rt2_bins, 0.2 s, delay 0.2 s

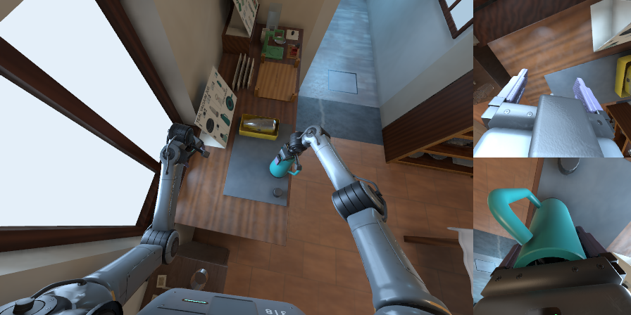R 566 -216 1032, 1 0 -100, -43 90 0, 90. L 488 232 1146, 0 0 -100, 83 -56 0, 94. Base. Camera 216 6 1890, 36 4 -93, 11 -99 0

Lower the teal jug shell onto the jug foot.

0 128 128 128 129 128 47 39 128 128 128 128 128 128 0 128 128 128
